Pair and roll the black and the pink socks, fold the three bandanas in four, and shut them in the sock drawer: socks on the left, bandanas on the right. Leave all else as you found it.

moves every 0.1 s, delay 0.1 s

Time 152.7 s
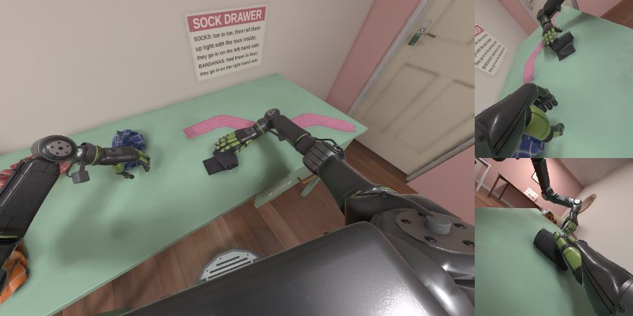C552 R502634365456587478422451461030t556604575i526643597m505653602r482645598l460621588e565588321 L412620331500600500424500435038t515480624i521427625m504427626r488427622l472424609e383585244 E482552

R495508492500498501500
R491504490
R489502490500499500500
R488501490500499500500
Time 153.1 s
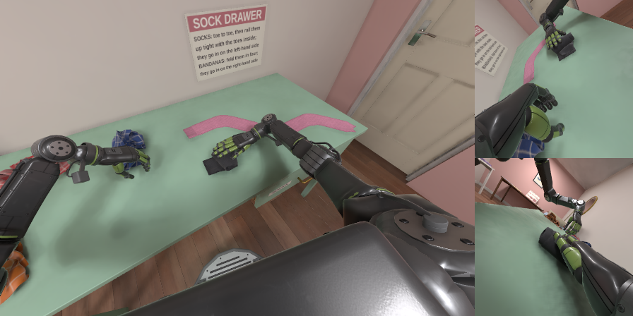C552 R499638361456587476424450459030t556604575i526643597m505653602r482645598l460621588e563590320 L412620331500600500424500435038t515480624i521427625m504427626r488427622l472424609e383585244 E482552

R487501490500499500500
R488500490
R488499490e501502499
R488499491
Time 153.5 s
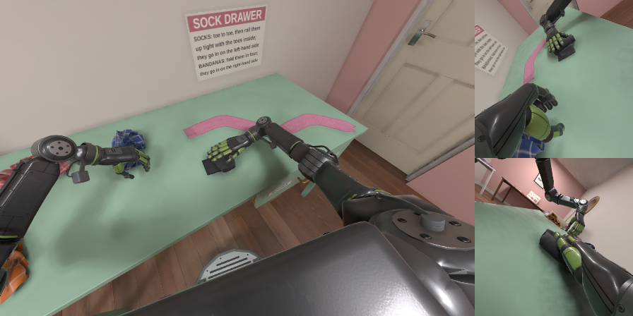C552 R493638357456587476424450458030t556604575i526643597m505653602r482645598l460621588e562592318 L412620331500600500424500435038t515480624i521427625m504427626r488427622l472424609e383585244 E482552

R488499491500499500500
R487500490
R487500490
R488500490
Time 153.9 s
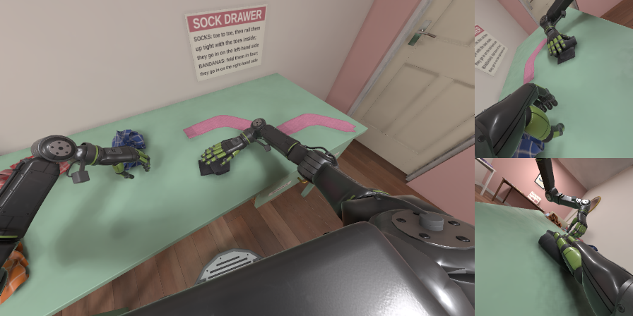C552 R487638354457587475424450458030t556604575i526643597m505653602r482645598l460621588e562593317 L412620331500600500424500435038t515480624i521427625m504427626r488427622l472424609e383585244 E482552

R488499491
R488499491
R491499493
R495500495500499500500
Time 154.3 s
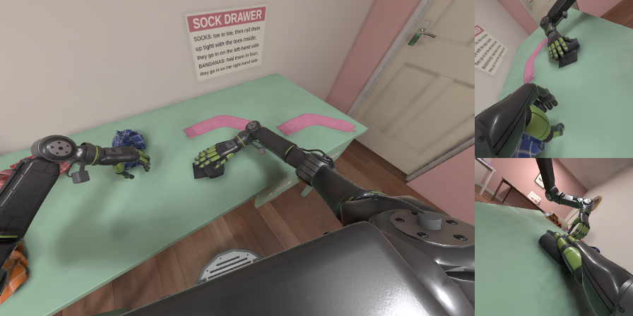C552 R482639350457587475424450458030t556604575i526643597m505653602r482645598l460621588e561595316 L412620331500600500424500435038t515480624i521427625m504427626r488427622l472424609e383585244 E482552

R498500497
hold
hold
hold
R501493500501500500500
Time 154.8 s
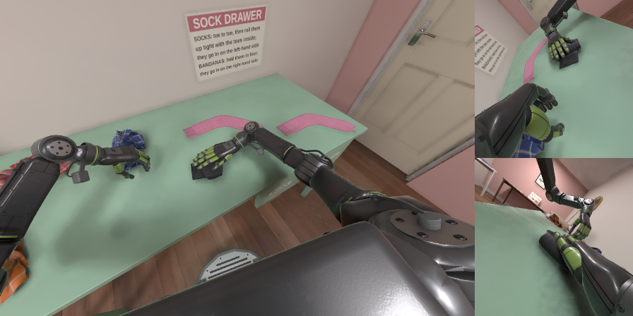C552 R481639349457587475425450457030t556604575i526643597m505653602r482645598l460621588e560595316 L412620331500600500424500435038t515480624i521427625m504427626r488427622l472424609e383585244 E482552

R501486500501501500500
R502476500502502499500
R502469500502502497500
R499468499503503494500e513486508
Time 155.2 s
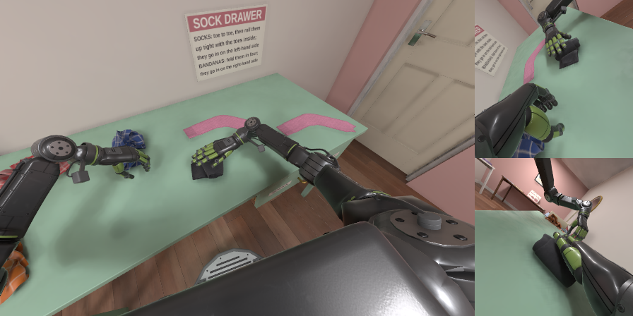C552 R481633350457587477424451457030t556604575i526643597m505653602r482645598l460621588e563594316 L412620331500600500424500435038t515480624i521427625m504427626r488427622l472424609e383585244 E482552

R495470497505504491500e512483510
R494472496506505489500
R493473496506505488500
R493473496506505488500
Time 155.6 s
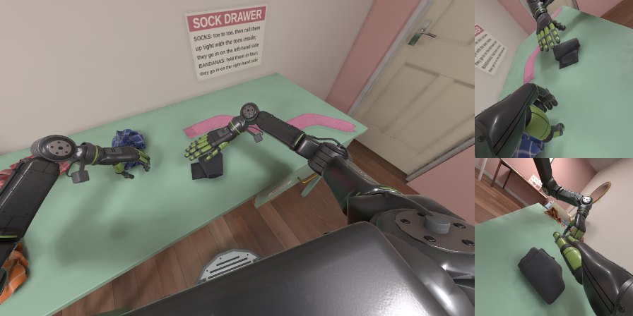C552 R479619349470595486415467460030t556604575i526643597m505653602r482645598l460621588e569588320 L412619331500600500424500435038t515480624i521427625m504427626r488427622l472424609e383585244 E482552

R494474496505504488500
R495480497504503491500
R496487497503502494500
R499493498
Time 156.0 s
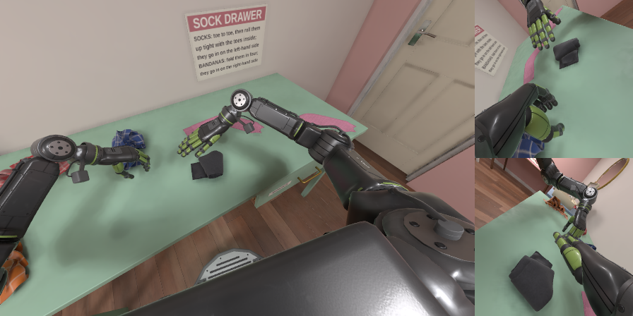C552 R477610348485599495408484463030t556604575i526643597m505653602r482645598l460621588e568579325 L412619331500600500424500435038t515480624i521427625m504427626r488427622l472424609e383585244 E482552

hold
hold
hold
hold
Rt509493504i499496505m500498502
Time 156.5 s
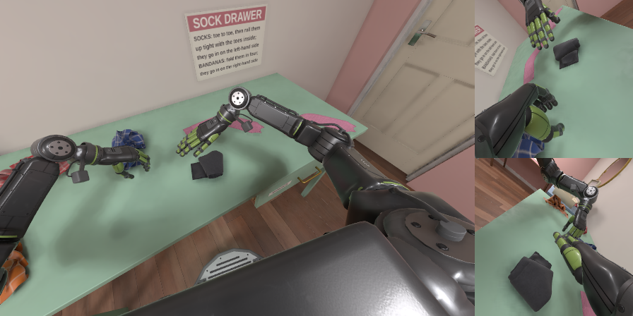C552 R476609348486599495408486463030t556604575i526643597m505653602r482645598l460621588e567578325 L412619331500600500424500435038t515480624i521427625m504427626r488427622l472424609e383585244 E482552

Rt522468520i498487513m499487511r501495506l500502497
Rt515438538i496472523m499475518r503488511l503497503
Rt482414545i496470521m499464518r504472520l507493507
Rt447415533i497479513m500470512r504475516l510486512
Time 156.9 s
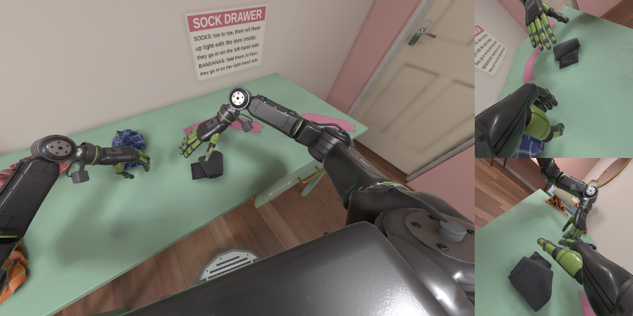C552 R476609348486599495408486463051t577564601i524625614m504635616r484636606l462618591e567578325 L412619331500600500424500435038t515480624i521427625m504427626r488427622l472424609e383585244 E482552

Rt449441514i498487506m500478506r503476512
Rt465469500r502486505l504493505
Rt486487497
Rt492495498
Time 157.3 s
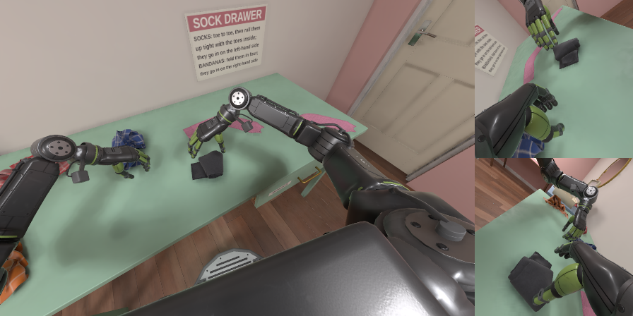C552 R477609348486599495408486463096t524493625i521607624m504608625r488609621l471606601e567578325 L412619331500600500424500435038t515480624i521427625m504427626r488427622l472424609e383585244 E482552

hold
R501503499501501499500l501500500
R501509498501502497500t499499500
R501517497501503496500
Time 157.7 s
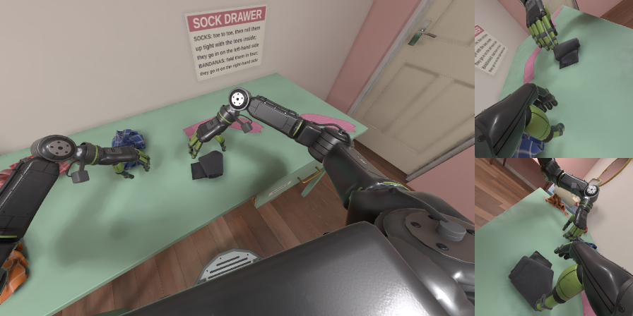C552 R477610348488599496408487464096t516488623i521606624m504607625r488607621l472605602e567578325 L412619331500600500424500435038t515480624i521427625m504427626r488427622l472424609e383585244 E482552

R501523497501504495500
R501526498501503497500
R501524499
R501519498
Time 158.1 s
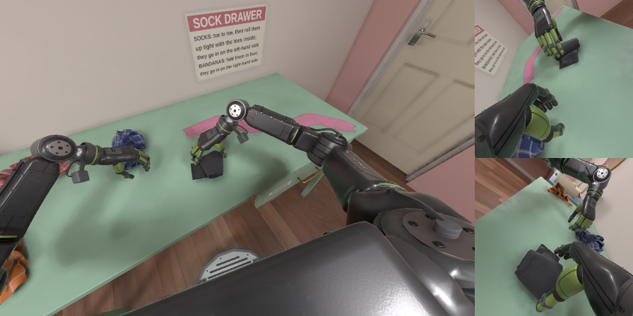C552 R477621348493600498405493468096t515488623i521606624m504607625r488607621l472605602e567581324 L412619331500600500424500435038t515480624i521427625m504427626r488427622l472424609e383585244 E482552

R501511499
R501505499
hold
hold
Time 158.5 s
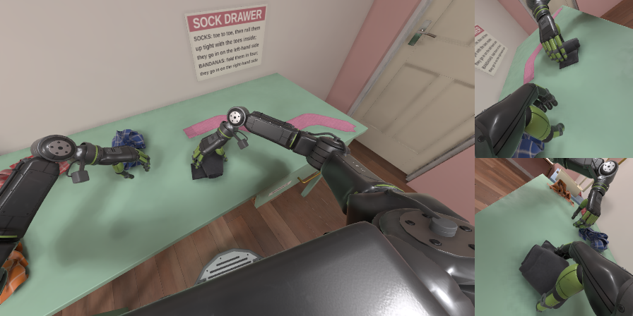C552 R477626348493600498406492468096t515488623i521606624m504607625r488607621l472605602e567584322 L412619331500600500424500435038t515480624i521427625m504427626r488427622l472424609e383585244 E482552

hold
Rt500501501i500499501m500498500r500499500l500499501
R501499500t500504501i500496501m500496500r500496500l500497502
R502499500t500507502i500492502m500498500r500492500l500494503
R503499500t500505501i500497501m500496500r500495500l500497502
R504499500t500508502i500501500m500498500r500496500l500497501
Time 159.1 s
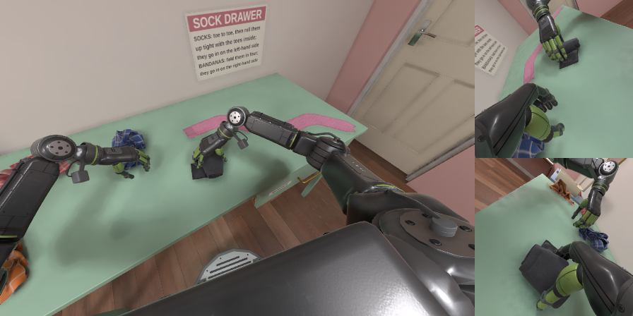C552 R477626348493600498406492468096t515491624i521599626m504604625r488602621l472601604e567584322 L412619331500600500424500435038t515480624i521427625m504427626r488427622l472424609e383585244 E482552

R503499500500500501500t500518503i500497501m500495501
R503499500t501532501i500486502m500491500r500498500l500498501
R503499500t501533500i500484503m500491501
R503499500499500501500t501525497i500487501m500492500r499498500l500499501e502497501
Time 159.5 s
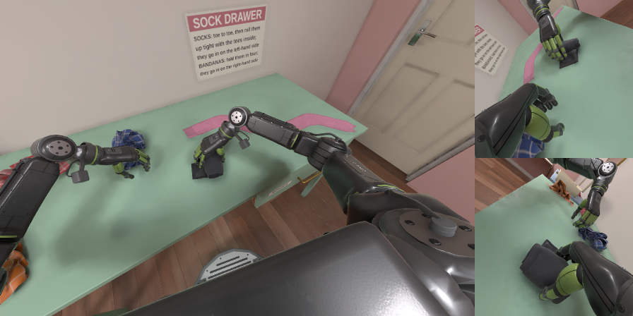C552 R478626348492600498406492468072t515509627i521594628m504599626r488599621l472598605e568584322 L412619331500600500424500435038t515480624i521427625m504427626r488427622l472424609e383585244 E482552

R503499500t501520494i500484498m500485499r499494500l501495502
R503499500t501515492i500480495m500480498r500482500l501484504
R503499500t500506495i500489496m500485498r500482500l500482503
R503499500t499493500i500499498m500496500l500489502
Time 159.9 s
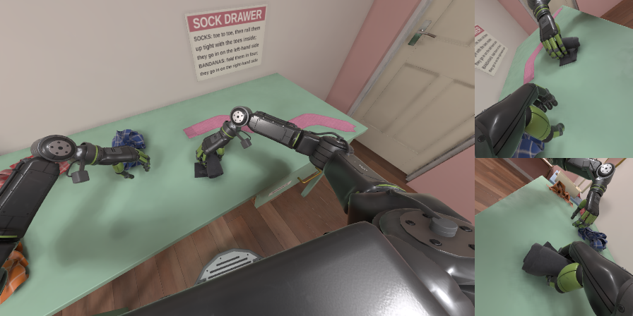C552 R479626348491600497406491468025t517538622i521574627m504582625r487591621l473592608e569583322 L412619331500600500424500435038t515480624i521427625m504427626r488427622l472424609e383585244 E482552

R503499500500500501500t499485503i500503500m500500501r500494500l500496500
R503499500t499472503i500513500m500511501r500507500l500507500
R503499500500500501500t499482502i500506500m500503500r500501500l500501500
R503499500t500485501i500508500m500506500r500505500l500505500
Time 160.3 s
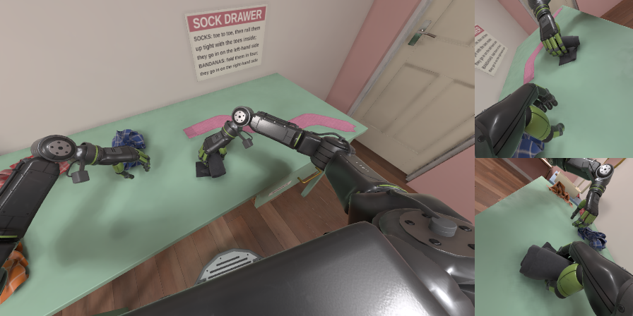C552 R480626349490599497406490468039t515524624i521576625m504578625r487579621l472582610e570584322 L412619331500600500424500435038t515480624i521427625m504427626r488427622l472424609e383585244 E482552

R503499500499500501500t500497500i500499500m500499500r500499500l500499499
R503499500499500502500
R503499500499500502500t500504500i500496500m500496500r500496500l500497500
R503499500500500502500t500513499i500495500m500497500r500495500l500495500
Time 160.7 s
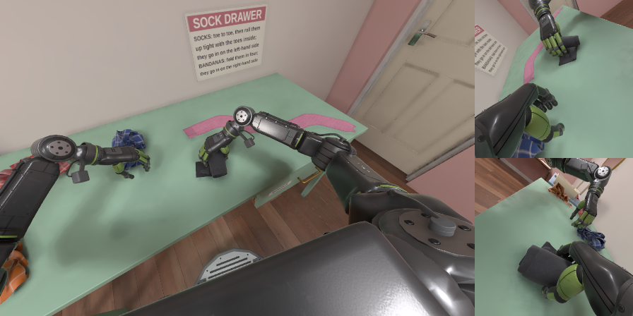C552 R481626349488599496406488468055t515511624i521581625m504582625r487582621l472584609e571584321 L412619331500600500424500435038t515480624i521427625m504427626r488427622l472424609e383585244 E482552

R504499500500500502500t501524496i500490499m500495499r500495500
R504499500499500502500t503534491i500483497m500491498r500495500l500495500
R503499500499500502500t503529491i500483497m500489498r500494500l500494500
R503499500499500502500t501517495m500491499r500493500l500493500
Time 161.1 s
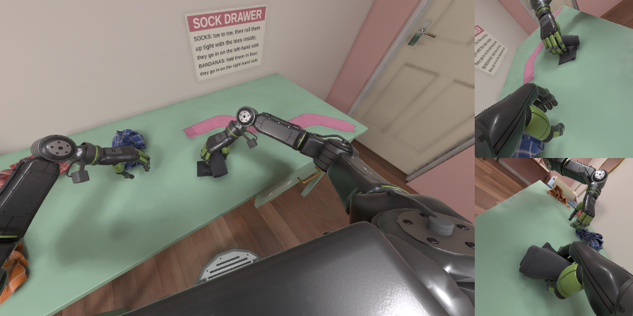C552 R482626349486599495406485468026t516533621i521571625m504576624r487577621l472579609e572585321 L412619331500600500424500435038t515480624i521427625m504427626r488427622l472424609e383585244 E482552

R503499500500500502500t500506499m500494500r500492500l500492500
R503499500500500502500t500502500i499492499r500494500l500494500
R503499500499500502500t500502500m500496500r500495500l500495500
R503499501499500502500i500493499m500496500r500496500l500496500
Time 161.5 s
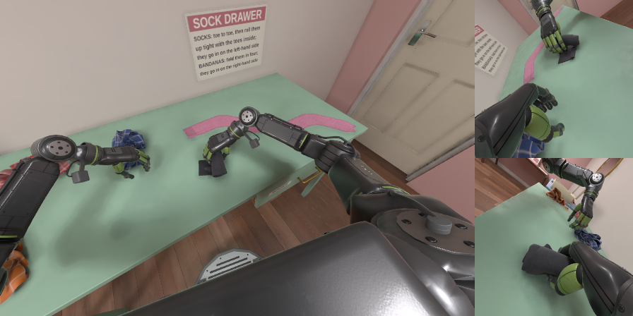C552 R483625349483598494407482469015t517539621i521568625m504569624r487568622l472570609e573586320 L412619331500600500424500435038t515480624i521427625m504427626r488427622l472424609e383585244 E482552

R503499500499500502500
R503499500t500504499r500498500
R502499500500500501500t500503500r500498500l501498500
Rt499502500i500495499
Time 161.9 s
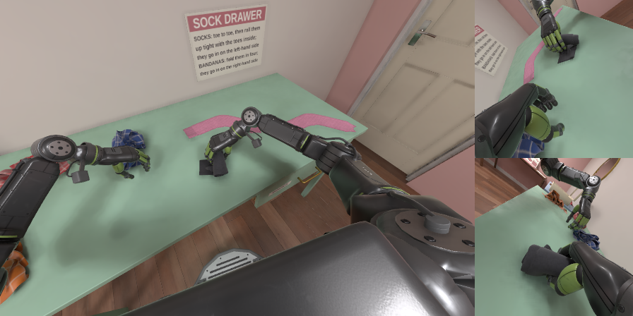C552 R483625350480598493407479469016t516537622i521567625m504567625r487564622l472566609e574586319 L412619331500600500424500435038t515480624i521427625m504427626r488427622l472424609e383585244 E482552

Rt499501500
Rt499500501i500497500r500499500l500499500
Rt500498501i500498500m500499500
Rr500499500
Rm500499500r500498500l500499500
Rt500499500
hold
R500499499501500497500i500499500
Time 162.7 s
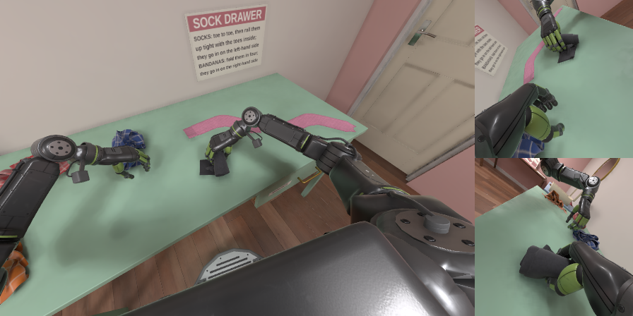C552 R483625350480598493407478469021t515531624i521566625m504566625r487561622l472563609e574586319 L412619331500600500424500435038t515480624i521427625m504427626r488427622l472424609e383585244 E482552

R500498498502500494500
R498497498504500490500t500499500r500502500l500501500
R497497498505500486500r500504500l500503500
R497497498506500484500t500498500r500505500l500505500
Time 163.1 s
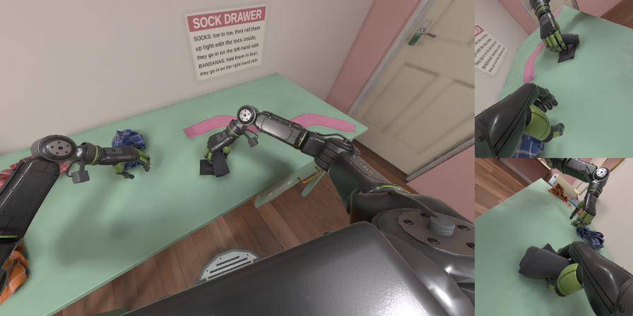C552 R483625350491600497406491468022t515529624i521567626m504566625r487561622l472563609e573584321 L412619331500600500424500435038t515480624i521427625m504427626r488427622l472424609e383585244 E482552

R497497498506500484500t500501500m500501500r500501500l500501500
R497496498506500484500t500501500i500498500m500499500r500502500l500502500
R497496498505500485500t500501500r500501500
R497497498505500485500
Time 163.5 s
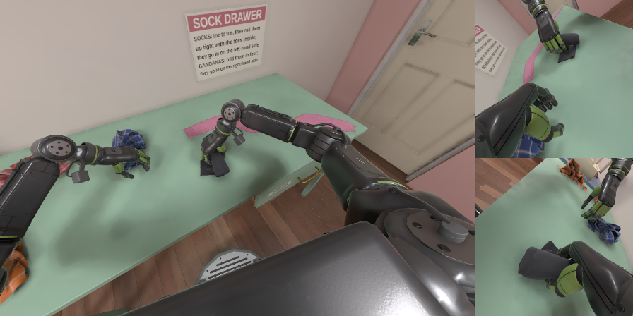C552 R483624349516599505406516469023t515528624i521566626m504566625r487565622l472567609e565578326 L412619331500600500424500435038t515480624i521427625m504427626r488427622l472424609e383585244 E482552

R497497498506500484500
R496497497506499484500i499498499
R496497497506499484500t500501500
R496497498506500484500
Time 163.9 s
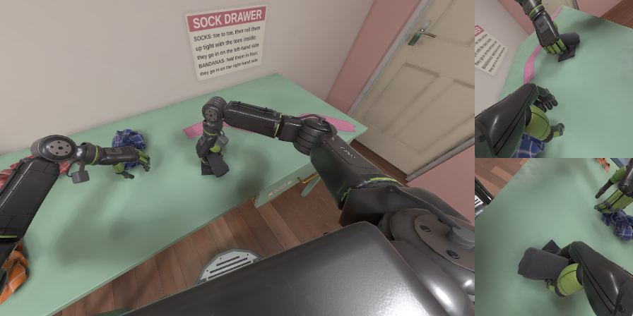C552 R482623349538591513414541471022t515528624i521565625m504565625r487566622l472568609e555573329 L412619331500600500424500435038t515480624i521427625m504427626r488427622l472424609e383585244 E482552

R496497498505500484500
R496498497505500485500t500502500
R496498497506500485500e469487499
R497498498506500484500i501500500e467487497
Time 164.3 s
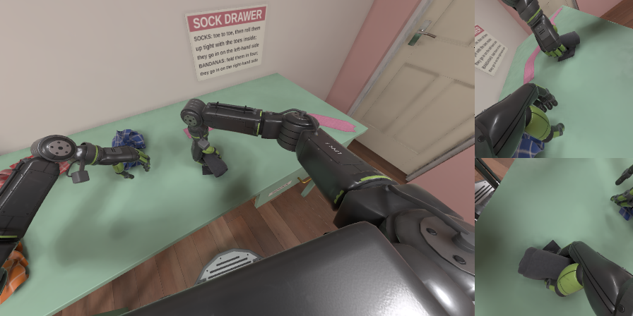C552 R481622349557580519424560474022t515528625i520564625m504565625r487566622l472568609e542568329 L412619331500600500424500435038t515480624i521427625m504427626r488427622l472424609e384585244 E482552

R497498498506500485500
R498498498504500489500
R499497498503500493500
R500498499502500496500
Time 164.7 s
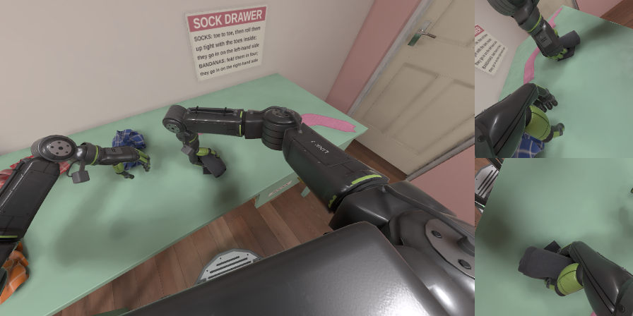C552 R480621348573563524440577480021t515529625i521565625m504565625r487566622l472568609e531564328 L412620331500600500424500435038t515480624i521427625m504427626r488427622l472424609e384585244 E482552

R501499499
Rt499501499i500500501
hold
hold
Ri499498500
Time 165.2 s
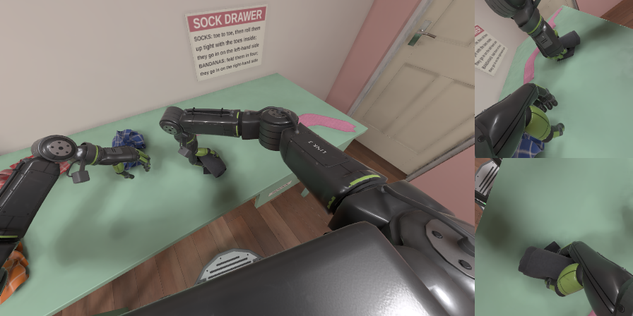C552 R479621348575561525442579481021t515529624i521566626m504565625r487566622l472568609e528564327 L412620331500600500424500435038t515480624i521427625m504427626r488427622l472424609e384585244 E482552

hold
R502500499i500498499
Ri500499499
hold
R501499500t501500500
hold
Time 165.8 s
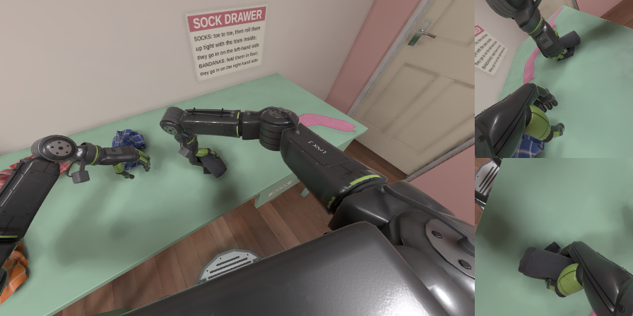C552 R480621348575561525442579481021t514529624i521565625m504565625r487566622l472568609e529564327 L412620331500600500424500435038t515480624i521427625m504427626r488427622l472424609e384585244 E482552

Rt501499500i500501499m500501500r500501500l500501500
R501498499
R501497499t500496501i500504500m500503501r500503500l500503500
R500496499499499500500m500503500l500503500
R500496499t500495500i501506500m500505500r500505500l500505500
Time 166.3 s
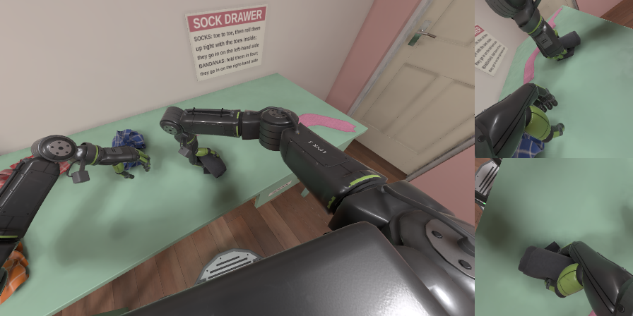C552 R479621348575561525442579481025t515527624i521567625m504567625r487567622l472569609e529564327 L412620331500600500424500435038t515480624i521427625m504427626r488427622l472424609e384585244 E482552

R501496499i500504500
R501496499t500495499i500505500m500505500r500505500l500505500
R501496500i500502500
R500497499t500495500i500504500m500505500r500505500l500505500
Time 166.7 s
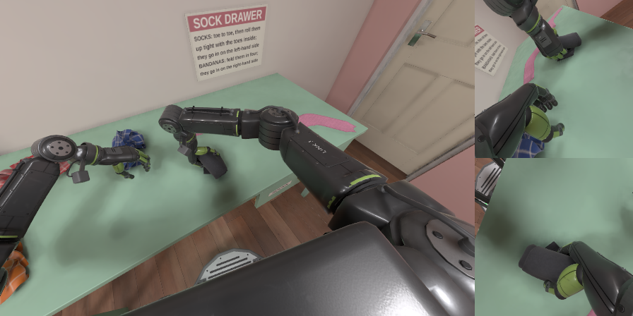C552 R479620348575561525442579480035t515522624i521573625m504572625r487572622l472574609e528563327 L412620331500600500424500435038t515480624i521427625m504427626r488427622l472424609e384585244 E482552

R499497499
R495496498t500495500i500505500m500505500r500505500l500505500
R490495496
R487495494t500495500i500505500m500505500r500505500l500505500
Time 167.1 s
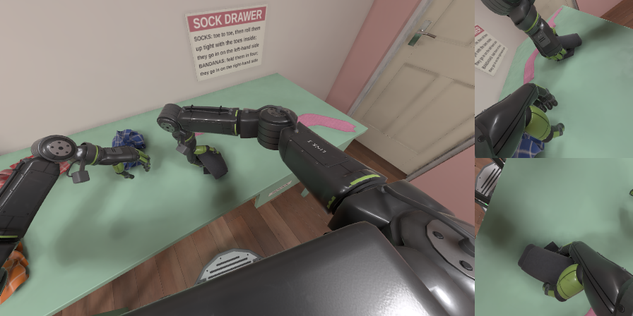C552 R478619348575561525442579480045t515517624i521577625m504577625r487577622l472579609e527563327 L412620331500600500424500435038t515480624i521427625m504427626r488427622l472424609e384585244 E482552

R487495494
R488493494499500502500t500495500i500505500m500505500r500505500l501504500
R490491495499500505500r500504500l500503500e496491500
R493488497498500508500t500494500i500505500m500505500r500505500l500504500e505487504
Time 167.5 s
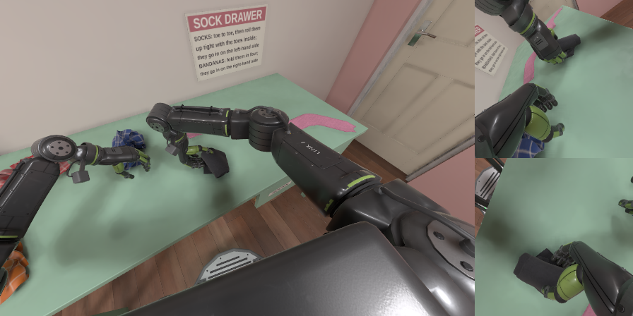C552 R472617346575562525442579480054t515513624i521581625m504581625r487582622l472584609e521562325 L412620331500600500424500435038t515480624i521427625m504427626r488427622l472424609e384585244 E482552

R496485498496500511500r500504500l500503500e512490507
R497483498495500512500t500494500i500505500m500505500r500505500l500505499
R498483498496500512500
R498485498497500511500t500496500i500504500m500504500r500504500l500503499
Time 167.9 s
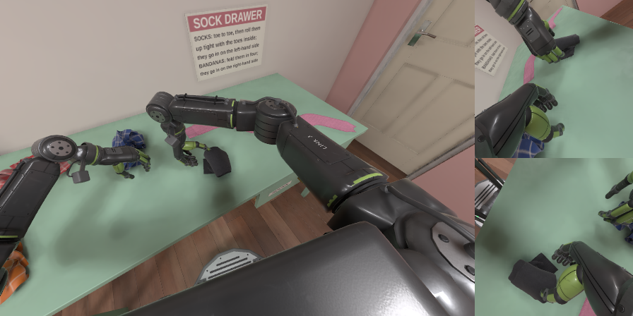C552 R468611345564574522431568476066t515506624i521587625m504587625r487588622l472590609e526558327 L412620331500600500424500435038t515480624i521427625m504427626r488427622l472424609e384585244 E482552

R499489498497501508500t500498500i500502500r500502500
R500493499498501505500
hold
hold
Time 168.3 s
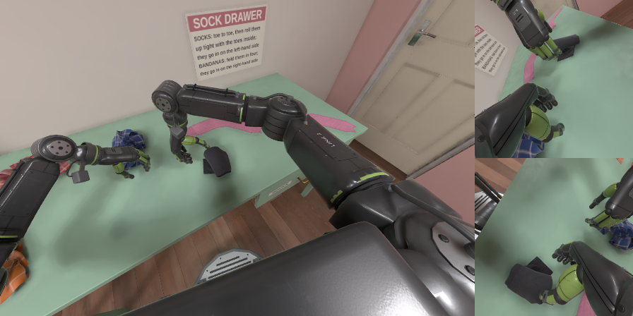C552 R467607344554582518422557474073t515503624i521591625m504591625r487591622l472592608e531557329 L412619331500600500424500435038t515480624i521427625m504427626r488427622l472424609e384585244 E482552

hold
hold
R504498499499499503500t500499500i500501500m500501500r500501500l500501499
R507497500498499506500t500496500i500504500m500504500r500504500l500504498
R513497502496499510500
